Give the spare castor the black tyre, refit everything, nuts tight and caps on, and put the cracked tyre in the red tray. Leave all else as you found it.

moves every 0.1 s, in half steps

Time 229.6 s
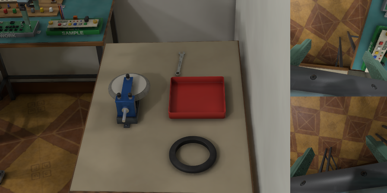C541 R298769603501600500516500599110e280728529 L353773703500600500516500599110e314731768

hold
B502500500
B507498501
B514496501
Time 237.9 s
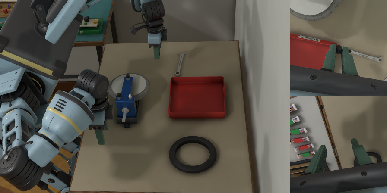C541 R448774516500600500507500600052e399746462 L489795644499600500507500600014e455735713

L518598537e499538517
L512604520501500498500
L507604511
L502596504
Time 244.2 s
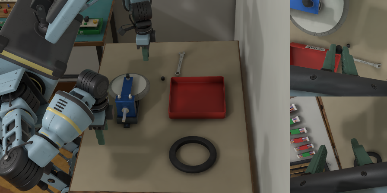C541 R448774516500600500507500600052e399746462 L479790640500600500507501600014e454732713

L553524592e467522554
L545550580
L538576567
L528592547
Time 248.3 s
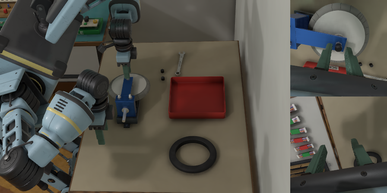C541 R448774516500600500507500600052e399746462 L460797620500600500507500600028e461728695

L498510499
hold
hold
L500500500500500500472
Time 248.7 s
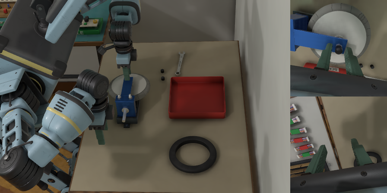C541 R448774516500600500507500600052e399746462 L460798620500600500507500600028e462729695

hold
hold
hold
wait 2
L500480500
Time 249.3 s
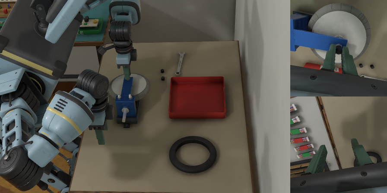C541 R448774516500600500507500600052e399746462 L460798620500600500507500600014e462729695

L503464503
L513456522
L526470543
L542484568e471506562
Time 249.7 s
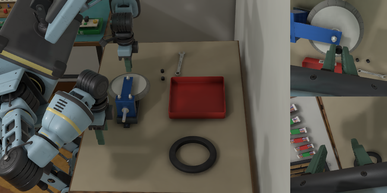C541 R448774516500600500507500600052e399746462 L462791625500600500507500600014e459727701

L555496586e465516575
L557500591e463524574
L557500593e463524565
L557500593e462524560
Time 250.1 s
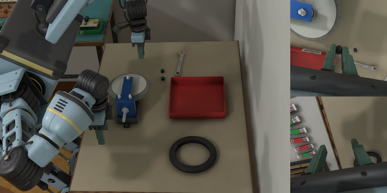C541 R448774516500600500507500600052e399746462 L475790644500600500507500600014e450731717

L558504592e464522551
L557516591e468524544
L555530586e474530536
L546554576e481534528
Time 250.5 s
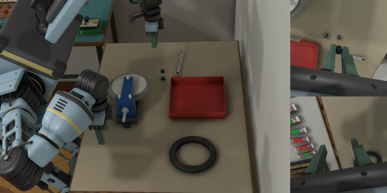C541 R448774516500600500507500600052e399746462 L487793664499600500507500600014e443737727

L537576561e490534518
L527592542
L518600526
L508602515
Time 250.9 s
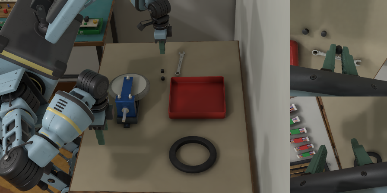C541 R448774516500600500507500600052e399746462 L493813674499600500507500600014e443746730

L505590507
L502566501e510520495
Re498500499 L498538499
L498514499e500504500
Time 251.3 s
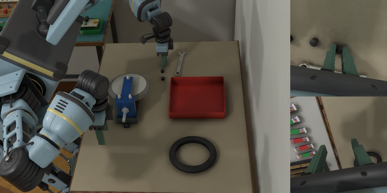C541 R448774516500600500507500600052e400746462 L494828675499600500507500600014e444751729

hold
hold
hold
L500500500500500500514
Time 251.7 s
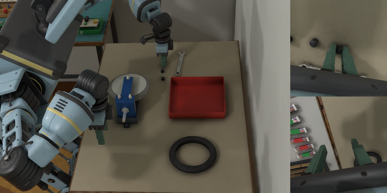C541 R448774516500600500507500600052e399746462 L494828675500600500507500600014e444751729

hold
hold
hold
L500492500500502500500
L500458497500510500500
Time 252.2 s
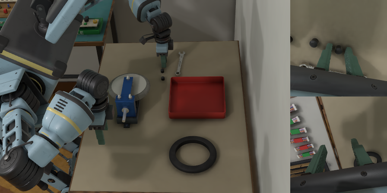C541 R448774516500600500507500600052e399746462 L494828675500600500508500600028e444751729

L498420496500520500496
L495398490500528500500
L490396484500532500500e494458498
L482400469500536500500e499456492
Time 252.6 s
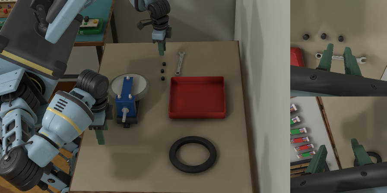C541 R448774516500600500507500600052e399746462 L493808673500600500527500596024e442744730

L472408453500536500500e506458484
L460428437502534501500
L453450423502534501500
L446474412500536500500
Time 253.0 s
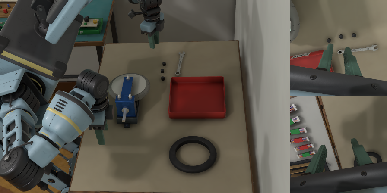C541 R448774516500600500507500600052e399746462 L484791660500600500552500585024e445736725

L443490409499536502500
L442498408499534502500e538478446
L443500407500534500500e540476437
L441502405500536500500e541480430
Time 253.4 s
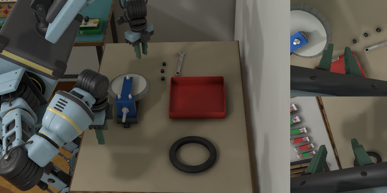C541 R448774516500600500507500600052e399746462 L472790640500600501573499568024e453731714

L442504408499534502500e540486426
L450510417499534502500e535492428
L456518431499534502500e530500434
L476514461499520502500
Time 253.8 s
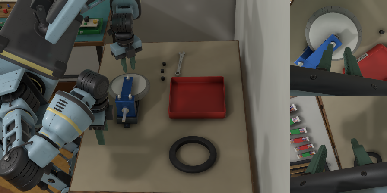C541 R448774516500600500507500600052e399746462 L460792621500600501589500547024e461729698

hold
hold
hold
L502524501
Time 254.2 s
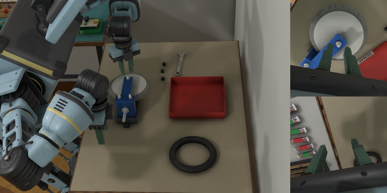C541 R448774516500600500507500600052e399746462 L460793620499600500590501544024e462730696

L500544500
L500540500
L500526500
L500512500500500497500
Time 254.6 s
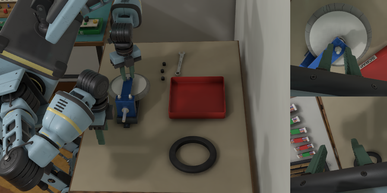C541 R448774516500600500507500600052e399746462 L460801620499600500590501545024e463734696

hold
hold
L500500500500500500476
hold
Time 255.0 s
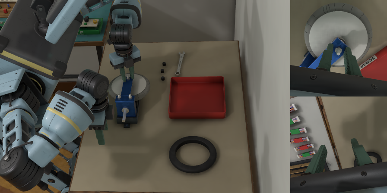C541 R448774516500600500507500600052e399746462 L460801620500600500590500544018e463734696

hold
L502500501
hold
hold
L502500501500482500500
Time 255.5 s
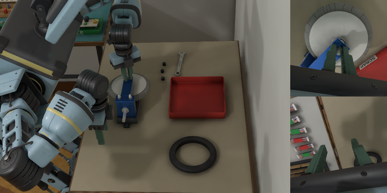C541 R448774516500600500507500600052e399746462 L459801620500600500589500546012e463734696

L502500501500464500500e497488497
L502500501500454500500
L502500501500456500500
L502500501500472500500
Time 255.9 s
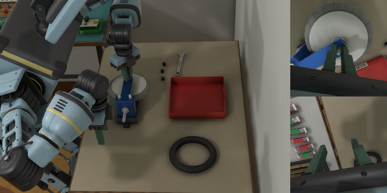C541 R448774516500600500507500600052e399746462 L459801620500600500573500569012e463732695

hold
hold
L502500501500450500500
L502500501500404500500e495482496
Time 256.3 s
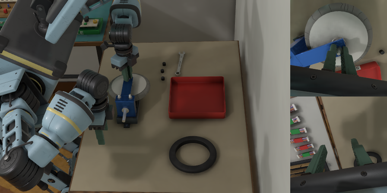C541 R448774516500600500507500600052e399746462 L459801620500600500552500585012e463732695

L502500501500390500500
L502500501500388500500e494478495
L502500501500388500500
L502500501500388500500e493478496
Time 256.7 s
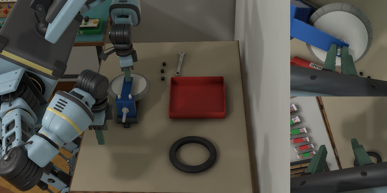C541 R448774516500600500507500600052e399746462 L459801620500600500471500596012e462728694

L502500501500390500500
L502500501500388500500e492478494
L502500501500386500500
L502500501500388500500e491476492
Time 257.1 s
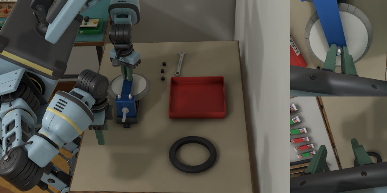C541 R448774516500600500507500600052e399746462 L459801620500600500409500542012e460723693

L502500501500388500500
L502500501500390500500e489474491
L503500500500388500500
L504500501500386500500e488470490
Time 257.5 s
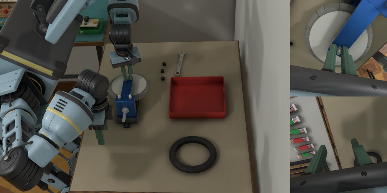C541 R448774516500600500507500600052e399746462 L459801620500600500408500460012e458718691

L504500501500388500500
L503500503500388500500
L503500503500388500500e485468484
L504500501501388498500
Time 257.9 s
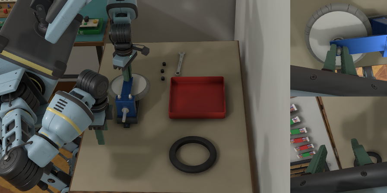C541 R448774516500600500507500600052e399746462 L459801620500600500468500405012e455711689

L504500501501388498500
L504500501501388498500e480466477
L503500503500388500500
L505500504501386498500e475462471
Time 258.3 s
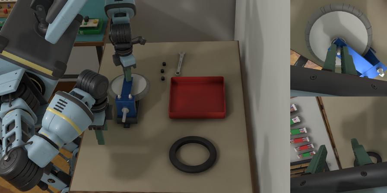C541 R448774516500600500507500600052e399746462 L459801620500600500549500413012e451704684

L505500504501388498500
L506500502500396500500
L505500504500436500500
L505500504501476498500
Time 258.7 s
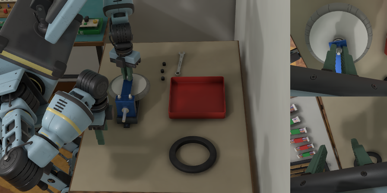C541 R448774516500600500507500600052e399746462 L459801620500600499590500456012e447698679

hold
hold
L502500501503550500510e540556542
L500500500503598500500e571612577
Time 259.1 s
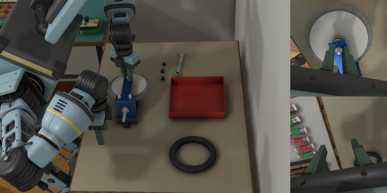C541 R448774516500600500507500600052e399746462 L459801619500600500576501436022e450703683

L502500501500614500500e565622569
L500500500498616499500
L500500497498614499500
L498502499500614500500
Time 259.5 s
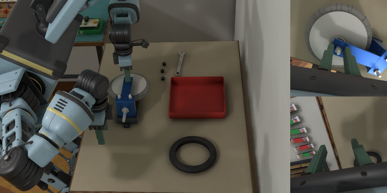C541 R448774516500600500507500600052e399746462 L459801620500600500500500400022e459721693

L500502500500614500500
L500500500500614500500e507522504
L500500500500614500500
L500500500500616500500
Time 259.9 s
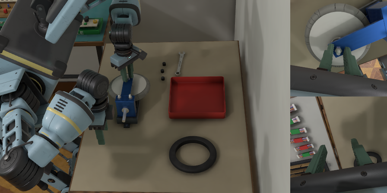C541 R448774516500600500507500600052e399746462 L460801620500600500424500435022e461727694

L500500500500614500500e505516504
L500500500500616500500
L500500500500614500500
L498500499500614500500e506520505
